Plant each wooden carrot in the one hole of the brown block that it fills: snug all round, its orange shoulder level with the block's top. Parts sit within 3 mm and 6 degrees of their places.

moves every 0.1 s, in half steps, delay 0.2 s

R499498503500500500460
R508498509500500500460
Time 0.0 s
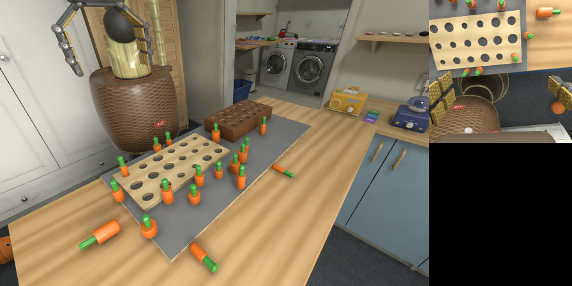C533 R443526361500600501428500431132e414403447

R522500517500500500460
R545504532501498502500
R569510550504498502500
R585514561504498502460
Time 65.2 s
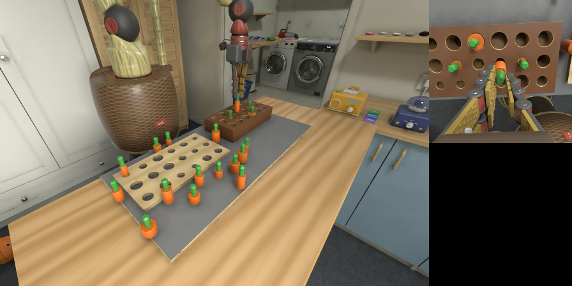C533 R520568439500600500432499427014e437438464

R496530500
R498538501
R498540501
R498534501500500500515
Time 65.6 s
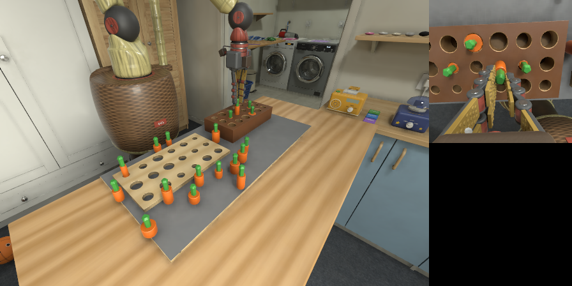C533 R519572439500600500432500427014e439440463

R497520499
R496510500
hold
hold
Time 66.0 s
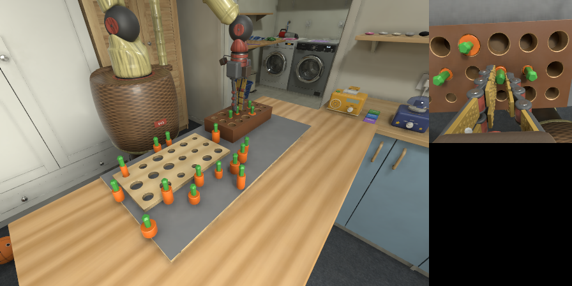C533 R520581439499600500432499427015e443443462

hold
hold
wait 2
R497480499
R496460498
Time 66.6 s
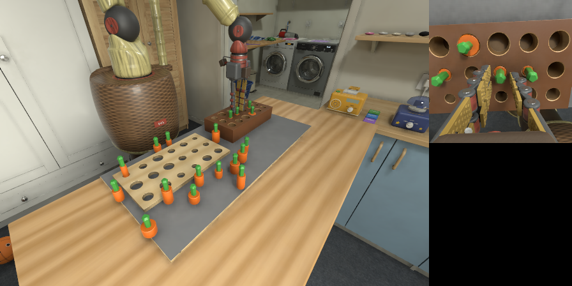C533 R519582439499600500432499427029e443444462

R488438484
R473432467
R459448439
R444476417
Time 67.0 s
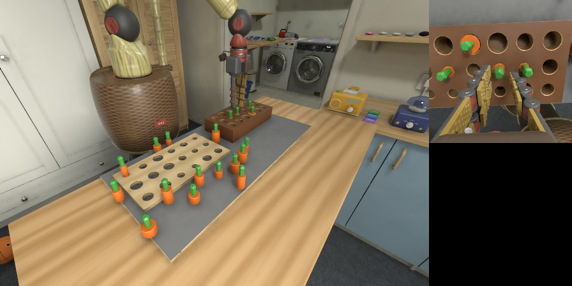C533 R519575438499600500432499427029e440440462

R438494404
R438498404
R438504409
R445510419
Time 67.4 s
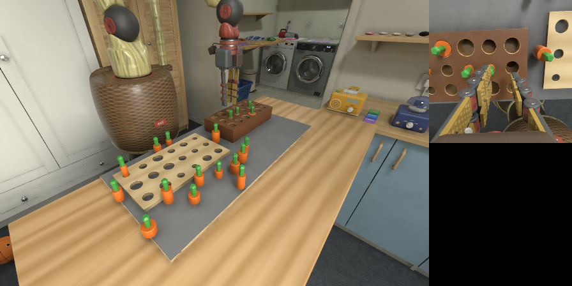C533 R508568423500600501432500427029e433436460

R461520446
R480526475
R490518492
R496504498
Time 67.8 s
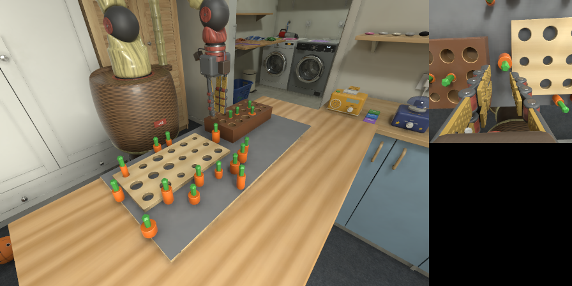C533 R498570408500600501432501427029e431436455

hold
hold
R497510499
R498524501
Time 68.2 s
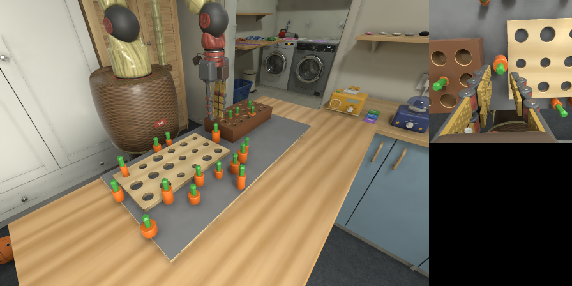C533 R497573406499600500432500427029e432437454

R498534501
R498532501499500498471
R496528500
R496522500
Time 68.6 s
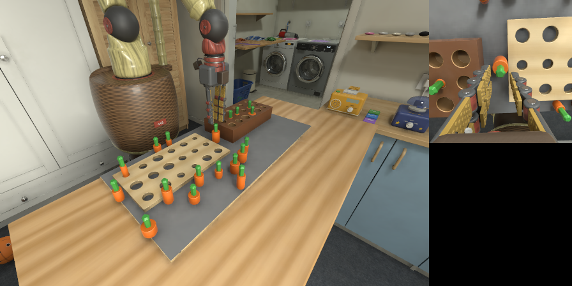C533 R497578406499600500432500427029e434439452

R497510499
Re518494487
hold
hold
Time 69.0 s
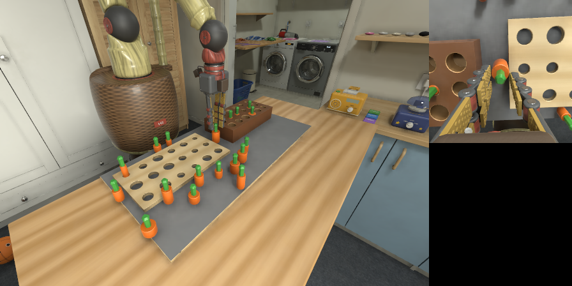C533 R497583406500600500432500427027e436441451

Re511498491
hold
hold
hold
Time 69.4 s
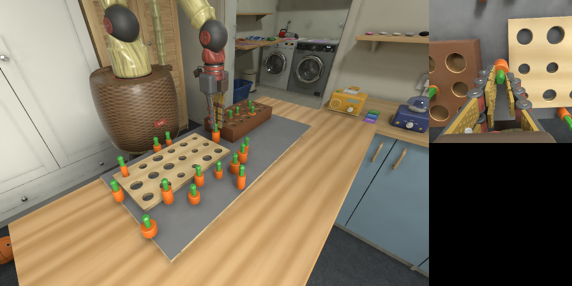C533 R497583406500600500432500427014e436440450

R496482500
R497462502
R499430503
R504410507
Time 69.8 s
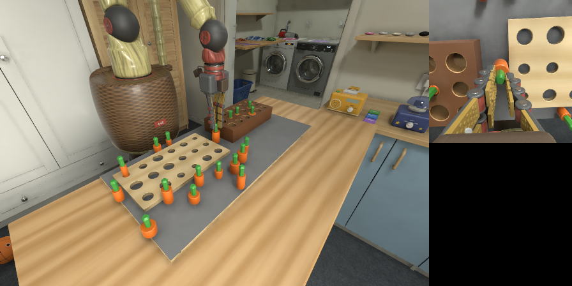C533 R497583406500600500432500427013e436440451

R514408515
R525424527
R546450545
R564470560
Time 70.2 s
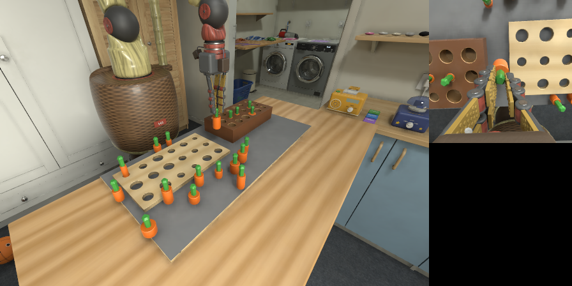C533 R498569407500600499432500427013e430432456

R573482571
R575482574
R575480574
R576478576503500498500
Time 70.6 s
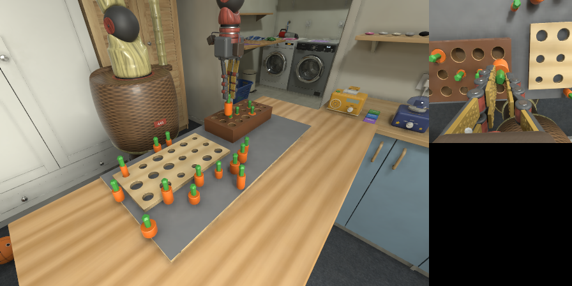C533 R511559418499600499432499427013e434430459

R576480576
R575482574
R572484569
R563490563
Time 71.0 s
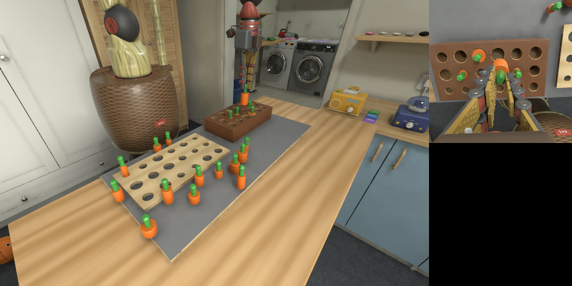C533 R528556434499600500432499427013e443431461

R547518547
R527544530
R512550512
R502536503
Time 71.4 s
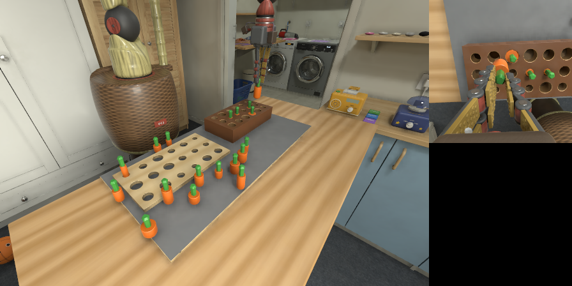C533 R542556446499600500432499427013e453433464

R496516500
R496502500
hold
hold
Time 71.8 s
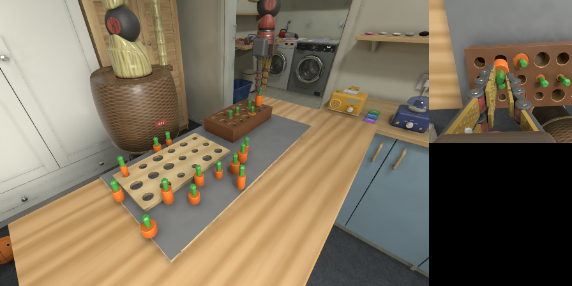C533 R544564448499600500432500427013e456437464

hold
hold
R496506498
R496516498
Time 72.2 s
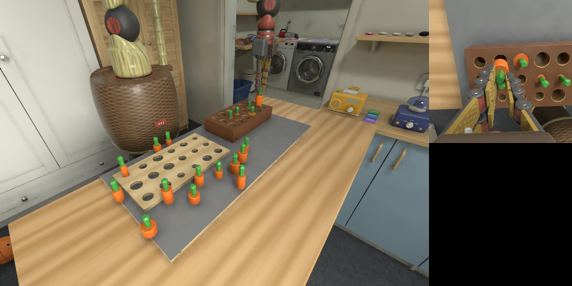C533 R544564448500600500432500427013e457437464

R497522499
R499518498
R497518499
R497522499
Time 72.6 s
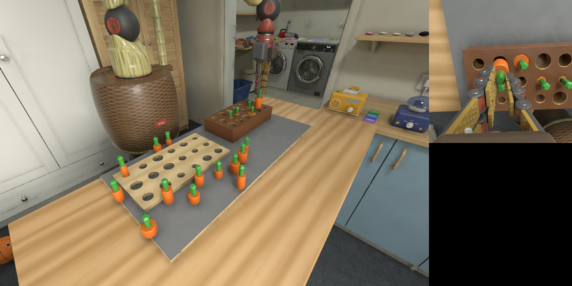C533 R544567448499600500432500427013e458439463

R497532502
R497538502
R497538502
R498532501500500500516
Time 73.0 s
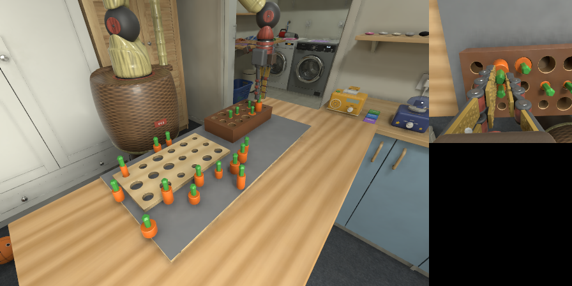C533 R544573448499600500432500427013e460441463

R496522500
R496512500
hold
hold
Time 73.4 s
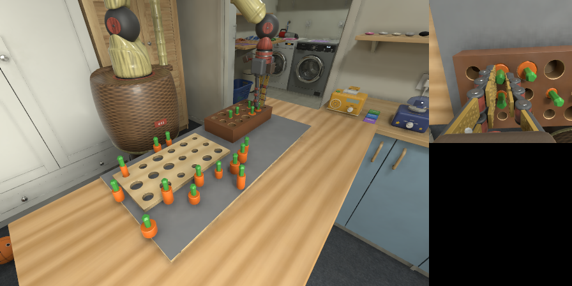C533 R544581448499600500432499427013e464445462

hold
hold
hold
hold
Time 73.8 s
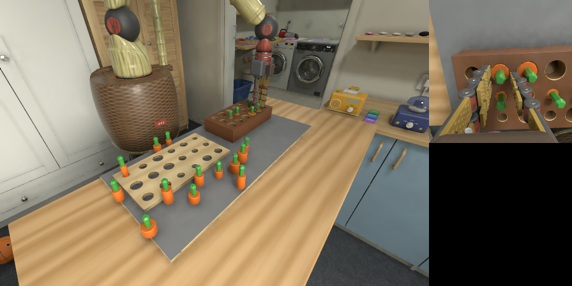C533 R544582448499600500432500427029e464445462

R498480501
R496462498
R492440484
R483434464
R477452434
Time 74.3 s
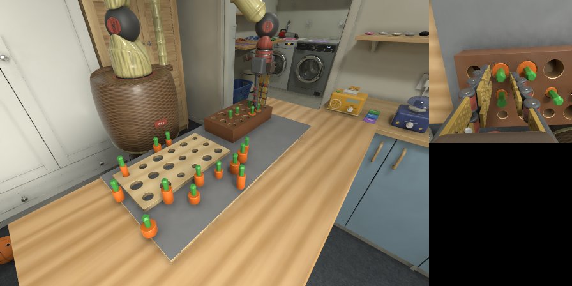C533 R544578448499600500432500427029e462443463

R469482409500500500500
R465502395
R466506392
R463506396
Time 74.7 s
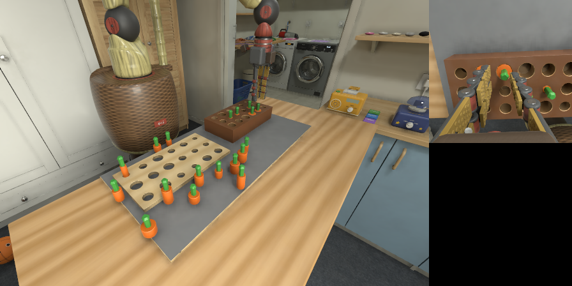C533 R539569435500600501432500427029e457438458

R463506396
R462506394
R462508394
R466512399
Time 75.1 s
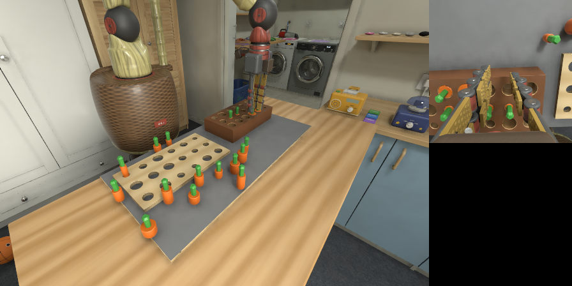C533 R532571413500600501432501427029e455439449

R470518411
R480524442
R489526474
R494516494
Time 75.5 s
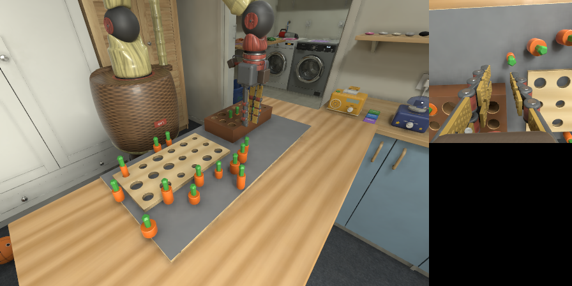C533 R525575393500600501432501427029e455442439

R497504499
hold
hold
R498510501
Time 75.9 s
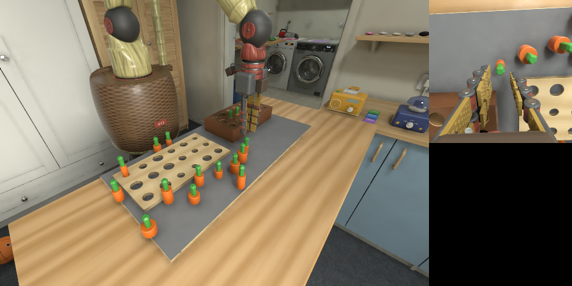C533 R523579389500600501432500427029e456444437

R497524502
R497534502
R498534501500500500471
R498530501
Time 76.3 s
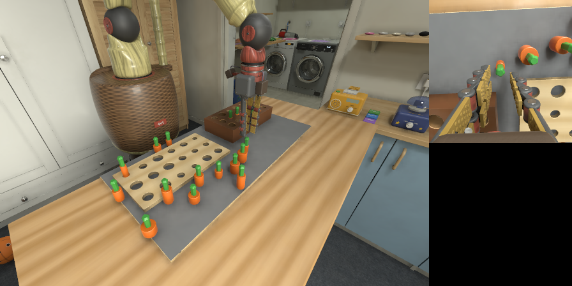C533 R523581389499600500432500427029e457445437

R497522499499500498500
R496512500
hold
hold
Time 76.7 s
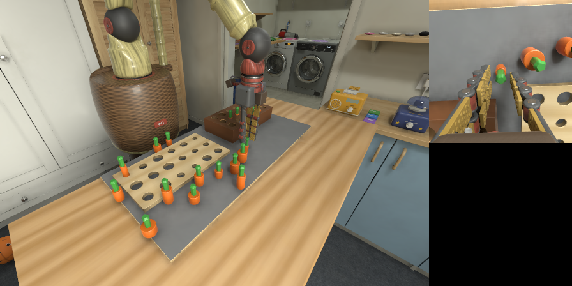C533 R523588389499600500432500427029e459449435

hold
hold
hold
hold
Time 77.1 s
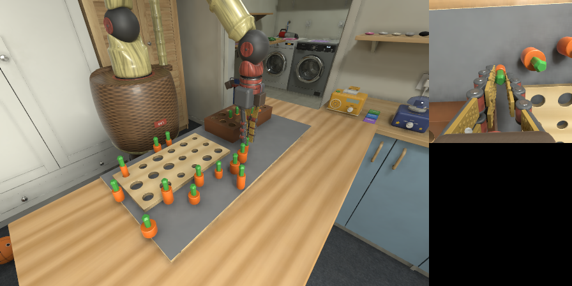C533 R523589389500600500432500427014e459449435

R498478501
R498458504
R498428515
R496412533
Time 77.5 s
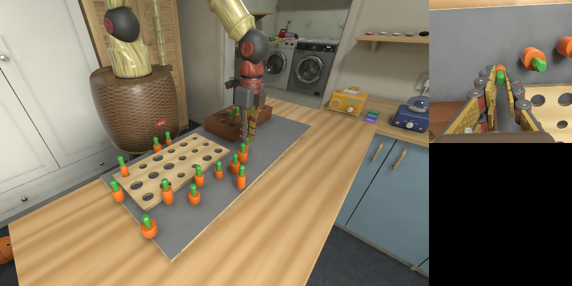C533 R523588389500600500432500427013e459449435

R499412561
R498430587
R500452605
R499470612
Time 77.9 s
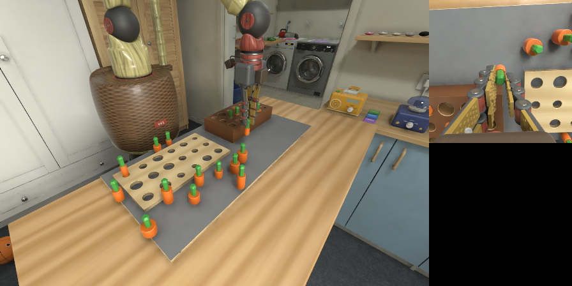C533 R524572396501600499432500427013e453439442

R499482615
R499486615
R499488615
R497490616
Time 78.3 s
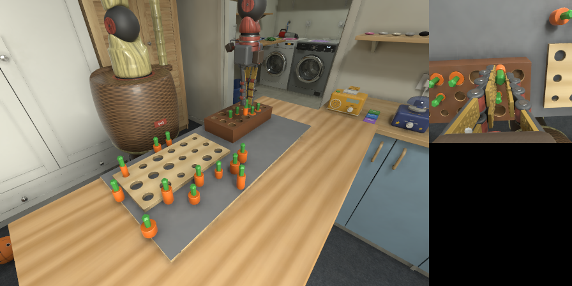C533 R525565419500600499432499427013e448432454

R498492618
R500496617
R500506609
R500518598
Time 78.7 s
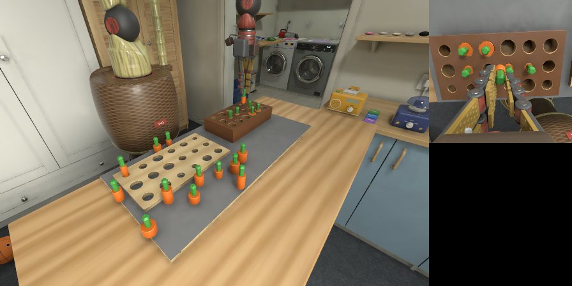C533 R526563443500600499432499427013e445429463

R500526566
R498528532
R496518509
hold
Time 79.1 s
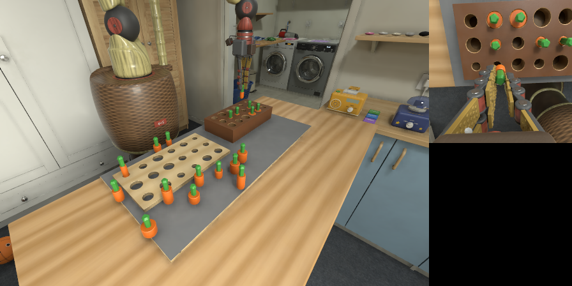C533 R527566462499600499432499427013e446430470

hold
hold
R497508502
R496518500
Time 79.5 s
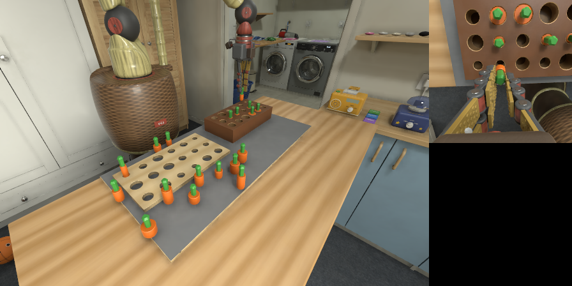C533 R527569463500600500432500427013e447431470

R497522499
R497520499
R497520499
R496522500
